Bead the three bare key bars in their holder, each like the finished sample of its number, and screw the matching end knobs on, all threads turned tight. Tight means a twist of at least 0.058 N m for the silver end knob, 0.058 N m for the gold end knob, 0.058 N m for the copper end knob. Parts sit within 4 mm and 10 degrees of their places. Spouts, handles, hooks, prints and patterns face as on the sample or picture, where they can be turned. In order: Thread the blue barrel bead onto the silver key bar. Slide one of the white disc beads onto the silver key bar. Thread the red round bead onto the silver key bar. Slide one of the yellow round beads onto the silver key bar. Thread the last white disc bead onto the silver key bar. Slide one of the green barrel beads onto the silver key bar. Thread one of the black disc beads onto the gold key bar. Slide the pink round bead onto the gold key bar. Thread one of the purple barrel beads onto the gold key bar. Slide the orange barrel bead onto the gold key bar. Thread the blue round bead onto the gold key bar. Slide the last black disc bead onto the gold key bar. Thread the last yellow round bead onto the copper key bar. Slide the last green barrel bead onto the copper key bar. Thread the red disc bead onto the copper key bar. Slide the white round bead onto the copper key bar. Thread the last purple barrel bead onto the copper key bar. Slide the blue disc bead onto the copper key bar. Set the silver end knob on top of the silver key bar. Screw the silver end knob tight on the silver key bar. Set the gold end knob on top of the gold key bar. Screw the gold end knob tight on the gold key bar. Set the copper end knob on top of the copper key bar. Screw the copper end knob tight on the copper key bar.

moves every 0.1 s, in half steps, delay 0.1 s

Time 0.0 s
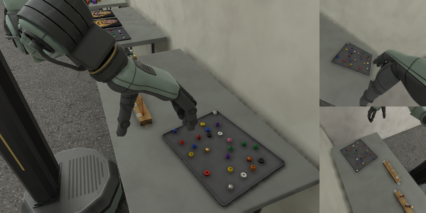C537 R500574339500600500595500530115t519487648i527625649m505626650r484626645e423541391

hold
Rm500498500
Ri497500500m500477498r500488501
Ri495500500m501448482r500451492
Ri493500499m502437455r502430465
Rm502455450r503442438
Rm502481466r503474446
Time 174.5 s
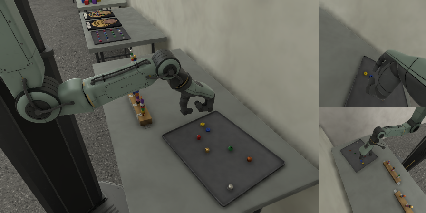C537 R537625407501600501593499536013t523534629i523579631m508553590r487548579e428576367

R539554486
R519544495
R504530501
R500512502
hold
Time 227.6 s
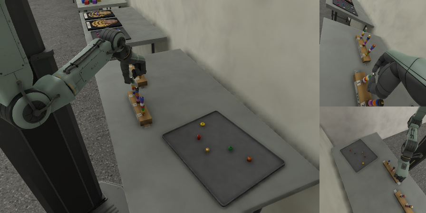C537 R472620461500600500537500593006t522538629i524575631m508553589r487548580e418576360

R500500502500468500500
Rt500501499
R500500500t500502499
Rt500500499i500499500
Ri500495500
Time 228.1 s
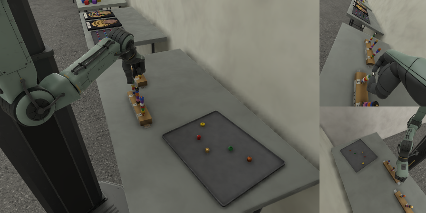C537 R472620461501600500518500598006t522539629i524575631m508553589r487548580e420576363

hold
Ri501495500
Ri501495500
Ri500500499
Rt501508497i501494496m500499498r500500498
Rt502515493i503488492m500499496r500500496
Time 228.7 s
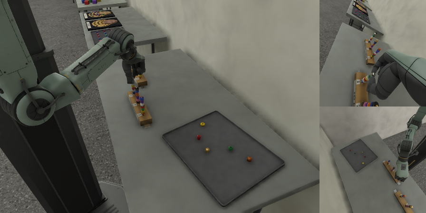C537 R472620461500600500518500598004t522538628i524569631m508553589r487548580e420576363

R500500500500502500500t502519491i503483490
R500504500500514500500m500500496r500500496
R500510498500530500500t503518492i501484491m500500496r500500497
R500510498500544500500m500500496r500500497
R500508498500552500500m500500496r500501497
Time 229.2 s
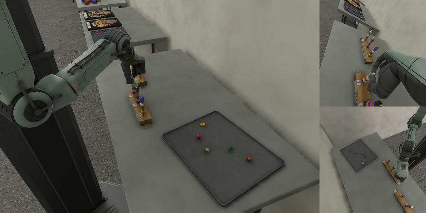C537 R472620461500600500534499594000t521540627i525567629m508552583r487549574e419576361

R501508496498554500500m500500496r500501497
R501508496498554500500
R499506496500554500500t505518491i503485492m500501497r500501497
R499506496500556500500
R499506496498560500500
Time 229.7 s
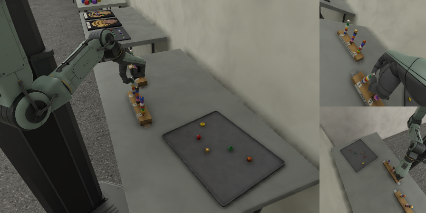C537 R472621460500600501575499566000t519541627i525567629m508553577r487550569e418576358

R499504496498560500500m500501499r500502499
R498500498498550502500
R498496500498536500500
R498496502498520500500
hold
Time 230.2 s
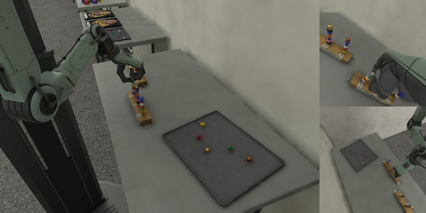C537 R472621459500600500596500528000t519541628i525566630m508554576r487552568e421576364

Rt508518491
hold
R500500500
hold
hold
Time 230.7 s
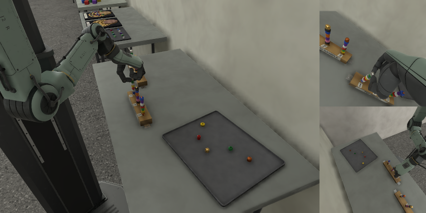C537 R472620459500600500596500527000t520542628i525567630m508554576r487552568e421576365

hold
Rt506514493i502489494
Rt502505498i501496498
Rt500499500i499500500
Ri499500500
Rt501499500i500501500
Rt501499500
Rt501497500i500503500
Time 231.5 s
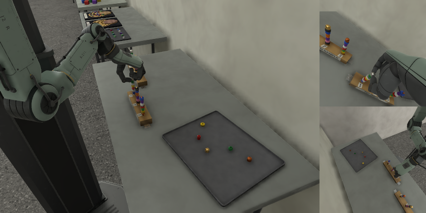C537 R472620459500600500596500527003t519540628i525569630m508554576r487552568e422576365

Ri500503499
Rt501497500
Rt501500500i499502500m500499504r500498504
R500500500500498500500t502502500i499502501m500498508r500499506
R500496502500484500500m500498509r500499506
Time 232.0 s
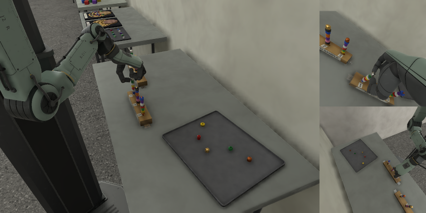C537 R472621460500600500596500527007t520537628i524572630m508553579r487551570e422576365

R499494504500470500500m500500507r500499506
R499496504500454500500t501501500m500501505r500498505
R500498502500444500500
R502500500502442500500
R502500502502444500500t501501500
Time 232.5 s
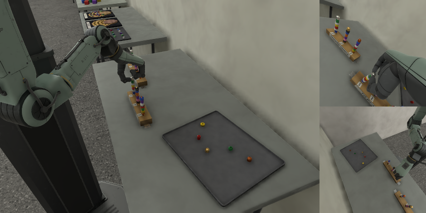C537 R472620460500600499579500561006t522538628i524573630m508553588r487549578e420576360

R500500502502460500500
R500498502502482500500
Rt500501500
R500500500m499500501r500500502
Rt499500500i500497500
Ri501495500m500500501
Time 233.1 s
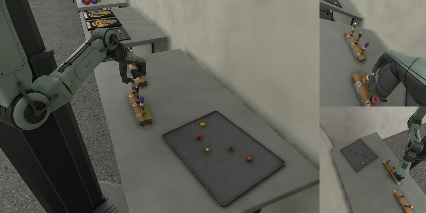C537 R472620461500600500562500578005t522539629i524573630m508553589r487549579e418576358

hold
Ri500495500
Rt501504498i500497498r500500499
Rt502512495i502491495m500500497r500500496
Rt502518491i503486491m500499496
Rt502518491i503485490r500500496
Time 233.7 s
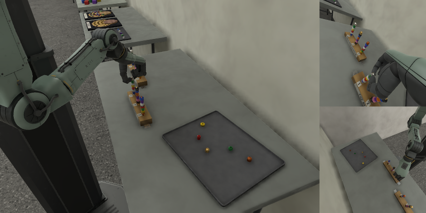C537 R472620461500600500562500578001t522540628i525568630m508553588r487549578e418576358

R500502500t502518491i503484490m500500496r500500497
R500508500m500500496r500500497
R500508500500510500500m500500496r500500497
R500508498498524500500i503484492m500500496r500501497
R500508498498540502500
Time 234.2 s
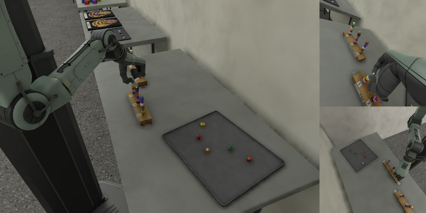C537 R472620461500600501566499575000t521541627i525568629m508552582r487549572e418576358

R500508498498552502500t504518492m500500496r500501497
R501508496498556500500
R499504496498554500500m500501497r500501497
R498500498498546502500
R501500496498534502500t504510496i502491496m500501500r500501500
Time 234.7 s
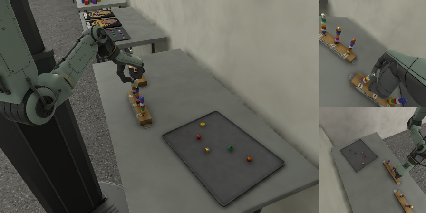C537 R471620460501600501591499541000t519541628i525568630m508553577r487550569e421576362

R501500496t501501499i500499499m500499501r500499501
R500500498498506500500t501500500i500500499
Rt501500499i499500499
Rt501500500i500500499
Rt501499500i500501500
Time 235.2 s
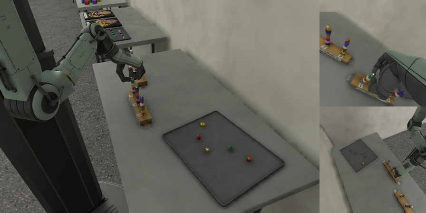C537 R471620460501600500596499526002t519539628i525569630m508552577r487550569e422576365

Rt501499500i500501500
Rt501499499i500501500
R500496500500492500500
R500490500500478500500
R502488500500462500500
R502494500500450502500
R502498500500444500500t500501501i499502500m500500503r500500503
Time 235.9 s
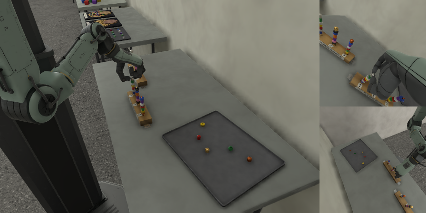C537 R472619460500600500591500542005t520538627i524571630m508552577r487550569e421576362

R502500502500442500500t501501501m500500507r500499507
R502500502502444500500t502501501i500502501m500500507
R500500502502448500500m500500508r500499506
R500500500502468500500
hold
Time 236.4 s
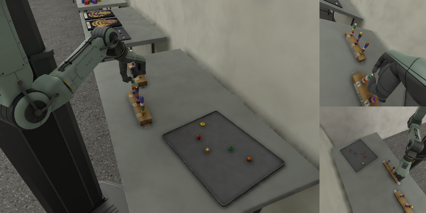C537 R472618461500600500557500582005t521539628i524573630m508552585r487549576e418576359

R500500500
Rt501502500i500498500m500501501r500500502
Rt501505500i500495500
Rt501500500
Rt500499500i500495500
Rt501503498i501497498
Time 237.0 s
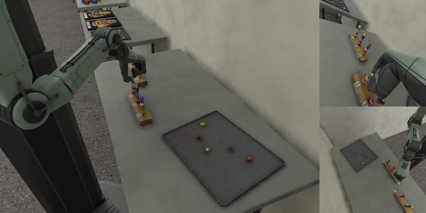C537 R472618461500600501554500584003t522539629i524570631m508553589r487548580e418576359

Rt501511495i502492495m500500497r500500497
Rt502518491i503486491m500500496r500500496
Rt502519491i503485491
R500500500500502500500i503484491m500500496r500500496
R500502500498516500500t503519490i504483490m500500496
R500504498498530500500m500500496r500500497
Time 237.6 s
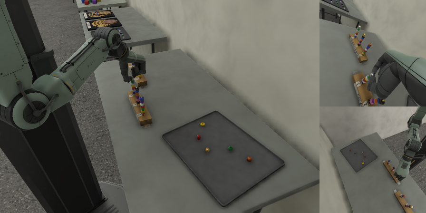C537 R472618461500600501554500584000t522541628i524568630m508553585r487548575e418576359

R500504498500544500500m500500496r500501497
R500504498500552500500
R499504496498556500500m500500497r500501497
R499504496498562500500m500500497r500501497
R499504496498564500500
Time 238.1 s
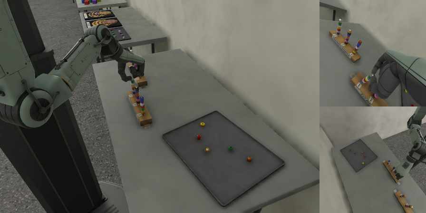C537 R472618460500600500583500556000t519541628i524569631m508553579r487550571e420576360

R498504498498544500500m500501498r500501498
hold
R500504498500504500500
Rt509519490r500501500
hold
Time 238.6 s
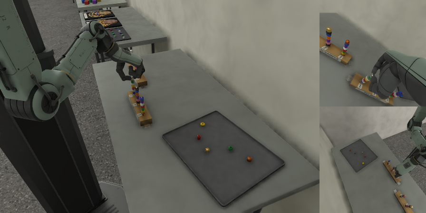C537 R471618460500600500596500527000t517541628i524568630m508554576r487551568e422576365

R500504500t508516492i503486492
Rt503507497i501494497
Rt499500500i499500500r500499500
Rt499499500i499501500
Rt500499500
Rt501499500i500501500
Rt501497500i500503500
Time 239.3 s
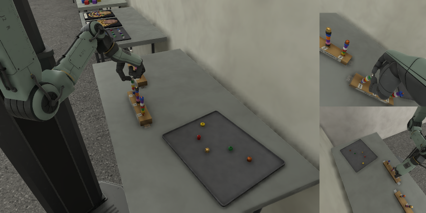C537 R472619460500600500596499527003t517540628i524569630m508554576r487551568e422576365

Rt502493500i499508500m500499503r500499502
Rt504494501i499509500m500499507r500499506
Rt503498501i499505500m500500507r500497507
Rt503502500i500501500m500500507r500499507
Ri500499500m499500507r500499506
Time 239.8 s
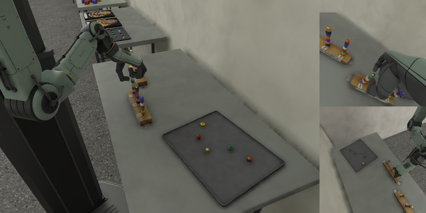C537 R471619460500600500596500527012t521534629i523578630m508553583r487548574e422576365

Rt501501500
Rm500500503
Rr500500501
R500498500m500500501
R500486500
R500470498
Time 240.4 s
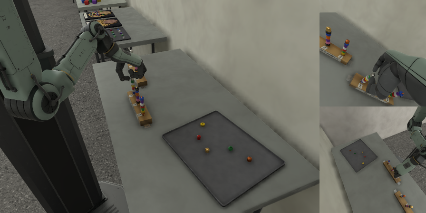C537 R471619460500600500596500527010t522536629i523577630m508553589r487548579e422576365

R515462482500498500500
R535466459
R554478437500496502500
R564490425500494500500
R567500419498494500500
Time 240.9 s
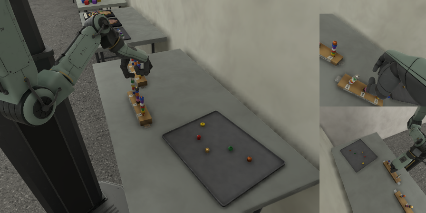C537 R480610450499600500596500529010t522536629i523577630m508553589r487548579e420576362

R567506421498494498500
R564510425500496498500
R562512426500496498500
R564514427498494498500
R564516427
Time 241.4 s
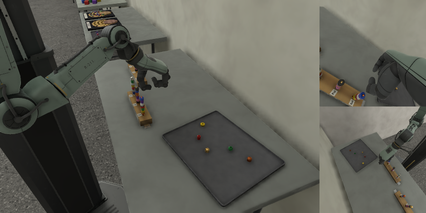C537 R498613429500600500594500535010t522536629i523577630m508553589r487548579e412575355

R562516426500496498500
R561518428500494498500
R562522426498494500500
R564524425498496500500
R566526423498496498500
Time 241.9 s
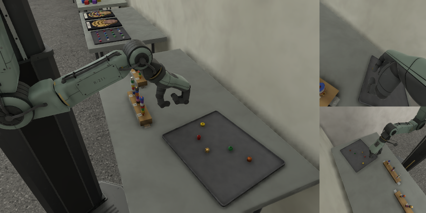C537 R514617410499600500592500539010t522536629i523577630m508553589r487548579e411576360

R569530421498496498500
R566534423498494500500
R564538425498494500500
R561542428500496498500
R552548439500496498500
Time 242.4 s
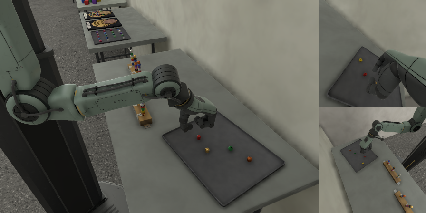C537 R534627387499600500590500545010t522536629i523577630m508553589r487548579e422576365

R540548451
R525544469
R512534488498500500500
R503518496
hold
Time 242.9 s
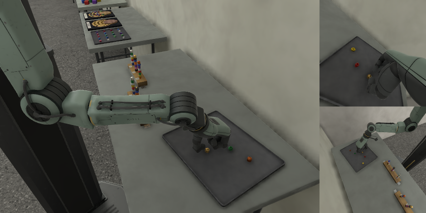C537 R542639378499600500589500546010t522536629i523577630m508553589r487548579e432576364

hold
hold
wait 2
R500502502
hold
hold
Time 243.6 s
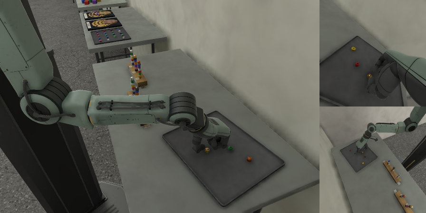C537 R542639378500600500589500546010t522536629i523577630m508553589r487548579e432576364

hold
R504508503
R508518503t500501500i500498500
R508522503t500504500i500495500
R504522501
R500518500t500503500i501495500
